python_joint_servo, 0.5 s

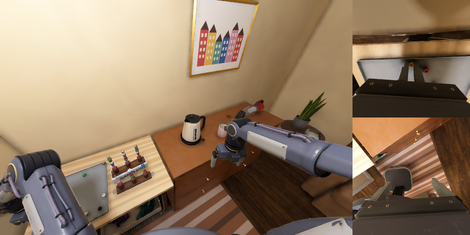R joints 7 4 11 112 -23 67 14, 364 -253 1063, 0 -1 -100, 0 -100 1, 110. L joints 35 53 -54 74 43 53 17, 285 668 818, 0 0 -100, 96 29 0, 13. Torso joints 533. Base. Camera 59 -3 1568, 80 -4 -60, -5 -100 0
right.servo_j([0.126, 0.064, 0.199, 1.957, -0.400, 1.173, 0.241])
right.gripper.move(0.110)
left.servo_j([0.613, 0.925, -0.947, 1.294, 0.744, 0.933, 0.300])
left.gripper.move(0.013)
torso.move(0.533)
base.move(0.000, 0.000, 0.000)

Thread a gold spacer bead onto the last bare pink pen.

left.servo_j([0.567, 0.859, -0.979, 1.316, 0.697, 0.975, 0.308])
left.gripper.move(0.000)
